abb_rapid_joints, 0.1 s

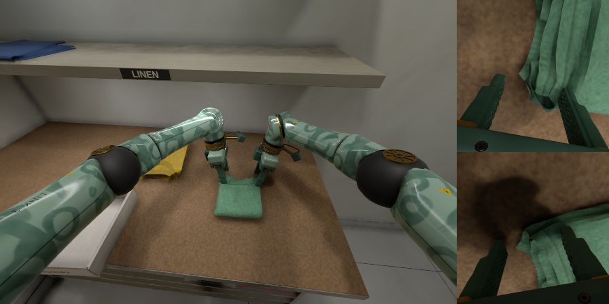R joints 92 4 -100 37 -99 90 -86, 621 -57 31, -11 22 -97, -99 0 11, 59. L joints 85 6 -79 40 118 -100 -26, 620 65 34, -11 -22 -97, -99 0 11, 59. Torso joints 271. Base. Head 6 40. Camera 179 8 515, 76 7 -65, 10 -100 0
T_ROB_R: MoveAbsJ [91.7,3.8,-99.9,37.1,-99.0,90.2,-85.8], vmax, fine, tool0;
T_ROB_R: g_MoveTo 58.7;
T_ROB_L: MoveAbsJ [85.1,5.9,-78.9,40.3,117.7,-99.6,-26.4], vmax, fine, tool0;
T_ROB_L: g_MoveTo 58.5;
Set_torso [270.9];
Set_base [0.0,0.0,0.0];
Set_head [5.6,40.2];

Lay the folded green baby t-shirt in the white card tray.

T_ROB_R: MoveAbsJ [91.0,2.1,-100.1,33.6,-98.7,90.9,-87.8], vmax, fine, tool0;
T_ROB_L: MoveAbsJ [84.8,4.4,-78.7,37.4,117.7,-99.6,-27.9], vmax, fine, tool0;
Set_base [0.0,0.1,0.0];
